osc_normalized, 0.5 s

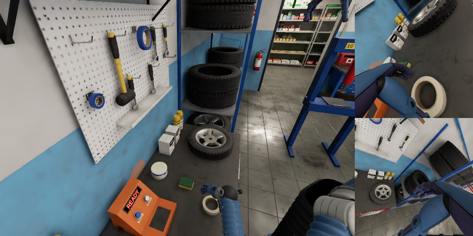R 436 53 993, 0 0 -100, 100 0 0, 116, tips 15 -27 139, 23 111 142, 6 111 142, -11 111 137. L 410 500 64, 0 0 -100, -100 -8 0, 116, tips 15 27 139, 24 -111 142, 6 -111 142, -11 -112 138. Camera -11 925 1023, 76 -35 -54, -43 -90 -1

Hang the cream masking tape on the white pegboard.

[0.002, 0.002, -0.001, 0.000, 0.000, 0.000, -1.00, 0.000, 0.000, 0.000, 0.000, 0.000, 0.000, 0.000, 0.000, 0.000, 0.000, 0.000, 0.000, -0.002, 0.000, -0.013, 0.000, 0.000, 0.000, -1.00, 0.000, 0.000, 0.000, 0.000, 0.000, 0.000, 0.000, 0.000, 0.000, 0.000, 0.000, 0.000]
